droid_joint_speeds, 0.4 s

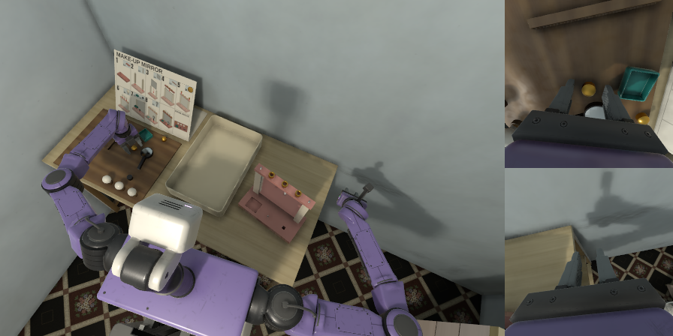R joints 83 89 81 114 -121 -51 -110, 553 -440 925, 70 -12 -71, -17 -98 -1, 30. L joints 58 65 111 65 54 92 33, 522 534 807, -1 0 -100, 88 -47 -1, 53. Torso joints 752. Base. Camera 45 -143 1935, 44 10 -89, 30 -95 4

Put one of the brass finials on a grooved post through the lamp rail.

[0.00, 0.00, 0.00, 0.00, 0.00, 0.00, 0.00, 0.69, 0.00, -0.01, 0.00, -0.02, 0.00, -0.01, 0.00, 0.43, 0.000, 0.000, 0.000, 0.000]
